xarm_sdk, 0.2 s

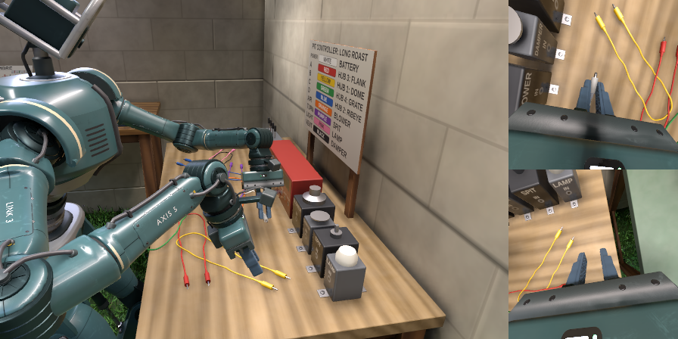R 447 -317 142, 41 1 -91, 1 -100 0, 26. L 525 -46 86, 2 -41 -91, -100 -1 -1, 10. Base. Camera 350 -854 579, 16 90 -40, 99 -17 1
right.set_servo_cartesian([447.1, -316.8, 142.4, -179.8, -24.2, 0.5])
right.set_gripper_position(200)
left.set_servo_cartesian([524.8, -45.6, 85.6, -179.1, -24.2, -89.8])
left.set_gripper_position(80)
base.move(0.0, 0.0, 0.0)

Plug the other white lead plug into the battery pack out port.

right.set_servo_cartesian([447.0, -316.7, 142.4, -179.8, -24.2, 0.5])
left.set_servo_cartesian([514.7, -35.5, 96.6, -179.5, -24.2, -89.8])
left.set_gripper_position(0)
base.move(0.2, 0.0, 0.0)
